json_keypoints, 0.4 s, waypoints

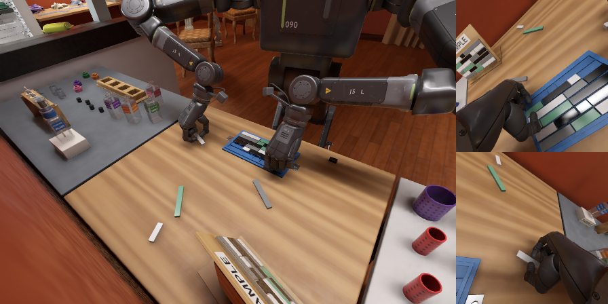R 325 -263 5, -11 7 -99, 83 -54 -13, 2, tips 18 33 106, 19 58 109, 6 43 65, -10 41 59, -21 40 53. L 340 25 14, -20 3 -98, -95 26 20, 10, tips 17 -29 107, 18 -65 108, 7 -44 74, -10 -40 66, -21 -39 60. Base. Camera 809 127 490, -64 -37 -67, -45 89 -6
{"right": {"points": [338.2, -271.1, 124.5, 315.7, -256.9, 6.9, 334.3, -268.9, 4.1], "thumb": [18.1, 33.3, 106.4], "index": [18.9, 57.7, 108.6], "middle": [6.3, 43.5, 65.4], "ring": [-9.7, 40.7, 58.7], "little": [-21.4, 40.2, 53.3]}, "left": {"points": [363.5, 21.3, 131.2, 325.6, 28.6, 16.5, 353.7, 20.9, 10.6], "thumb": [17.3, -29.4, 106.6], "index": [17.8, -64.7, 108.1], "middle": [6.6, -43.5, 74.3], "ring": [-9.6, -39.9, 65.6], "little": [-21.2, -39.1, 59.7]}, "base": [0.0, 0.0, 0.000]}

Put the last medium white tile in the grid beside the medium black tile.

{"right": {"points": [344.3, -227.4, 146.4, 320.7, -214.5, 29.1, 337.9, -224.1, 26.2], "thumb": [18.1, 36.3, 104.4], "index": [19.6, 53.2, 106.0], "middle": [6.3, 44.5, 64.6], "ring": [-9.7, 40.9, 58.4], "little": [-21.1, 40.2, 53.1]}, "left": {"points": [349.4, 49.4, 150.4, 311.7, 51.3, 35.5, 340.3, 44.0, 30.0], "thumb": [17.3, -28.9, 106.6], "index": [17.8, -65.0, 108.1], "middle": [6.6, -43.6, 73.7], "ring": [-9.6, -39.7, 65.4], "little": [-21.4, -39.5, 59.5]}, "base": [-0.1, -0.1, 0.000]}
